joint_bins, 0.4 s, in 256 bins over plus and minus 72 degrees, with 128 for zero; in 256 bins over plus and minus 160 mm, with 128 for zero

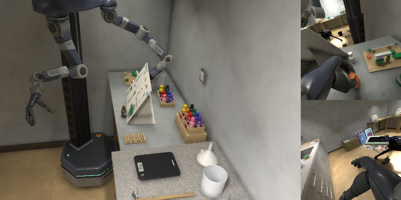R joints -14 18 98 101 29 -60 6, 359 -560 240, 76 7 -64, 9 -100 0, 96, tips 15 -12 123, 21 106 124, 4 106 125, -13 107 122, -28 104 102. L joints 56 59 -101 42 95 -96 -121, 349 386 98, -30 16 -94, 45 89 1, 15, tips 15 -31 124, 24 -61 125, 6 -61 125, -9 -41 57, -21 -40 52. Torso joints 825. Base. Camera 1420 -1107 1067, -48 69 -54, 79 61 6

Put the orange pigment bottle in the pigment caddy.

128 128 128 128 128 128 128 255 128 128 128 128 128 128 128 128 128 128 128 128 128 128 128 136 131 136 134 134 128 146 1 128 128 128 128 128 128 128 128 128 127 127 128 128 127 127 128 128 128 128
